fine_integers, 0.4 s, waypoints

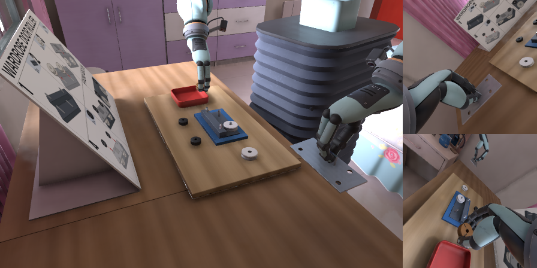R 453 -1 88, 0 0 -100, 49 87 0, 27, tips 13 18 104, 20 57 105, 5 58 105. L 486 393 129, 10 -2 -99, -97 22 -10, 0, tips 13 -35 103, 20 -44 105, 6 -44 105. Base. Camera 838 569 392, -46 -69 -55, -83 56 0
45332,-134,8827,7986,30368,-16,2729,1278,1798,10438,1997,5739,10544,502,5836,10502,48565,39315,12889,-19161,24064,-1242,0,1317,-3476,10296,2038,-4415,10521,568,-4404,10519,0,0,0

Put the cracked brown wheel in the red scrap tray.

45464,-5846,7295,13514,28302,-117,1232,1378,3097,10139,1897,4940,10344,498,5291,10339,48533,39308,12937,-19160,24050,-1224,0,2014,-7483,7191,1253,-1856,8911,267,-2057,8686,-12,1,1
